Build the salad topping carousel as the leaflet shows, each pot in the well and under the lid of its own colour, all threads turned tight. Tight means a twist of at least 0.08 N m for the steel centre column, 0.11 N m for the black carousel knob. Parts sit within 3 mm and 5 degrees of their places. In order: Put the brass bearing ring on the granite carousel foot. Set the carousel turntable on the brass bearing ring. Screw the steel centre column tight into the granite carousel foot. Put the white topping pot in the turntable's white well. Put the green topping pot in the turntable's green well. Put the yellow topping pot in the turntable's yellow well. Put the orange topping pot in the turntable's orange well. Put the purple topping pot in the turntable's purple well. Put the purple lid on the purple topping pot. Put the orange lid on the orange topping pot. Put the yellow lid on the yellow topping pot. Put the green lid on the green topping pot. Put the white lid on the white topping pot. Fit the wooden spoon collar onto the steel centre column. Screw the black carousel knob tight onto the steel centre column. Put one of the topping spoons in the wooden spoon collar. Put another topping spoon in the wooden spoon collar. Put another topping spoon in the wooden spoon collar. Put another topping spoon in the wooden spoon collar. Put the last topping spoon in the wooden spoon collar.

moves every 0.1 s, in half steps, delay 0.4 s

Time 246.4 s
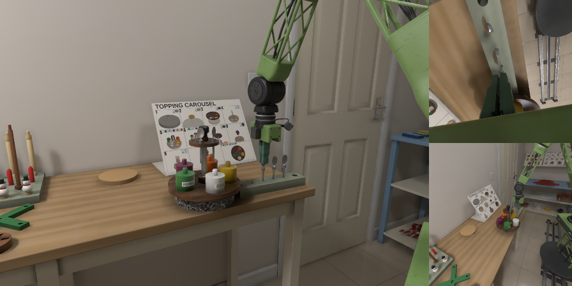C513 R540578475500600500542500409003e573413432

R501446499
R499444499500502500500
R497426500
R496410499500504500500
R491398497500508500500
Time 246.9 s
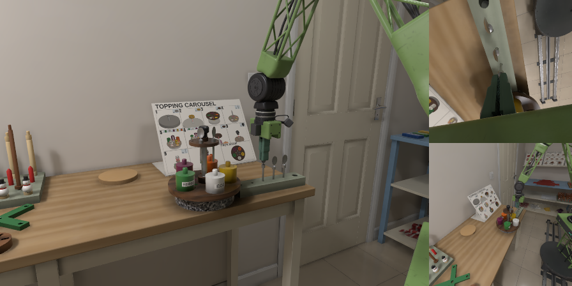C513 R540573475500600500542500409003e576411429

R487396496500512500500
R480394495500520500500
R471398490500528500500
R456408486499540499500
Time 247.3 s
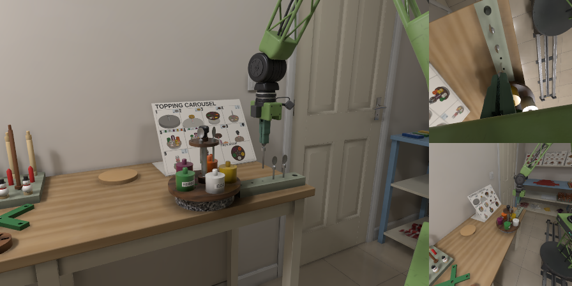C513 R539558475500600500540500408003e583404418

R446420482499552499500
R437444482500560500500
R434464479500562500500
R431480479499564501500
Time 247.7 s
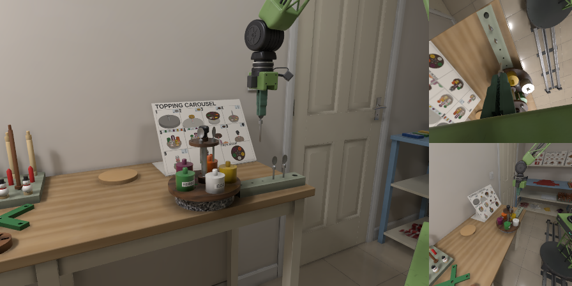C513 R535535474500600500526501404003e591398405

R431484479499564501500
R433484478499564501500
R433484478500564500500
R433484478500564500500
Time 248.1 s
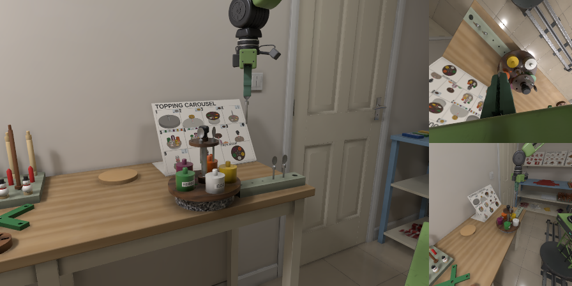C513 R523522470500600500485501401003e590397400

R433484478501564501500
R431486479499564501500
R431490479499564501500
R433498478500564500500
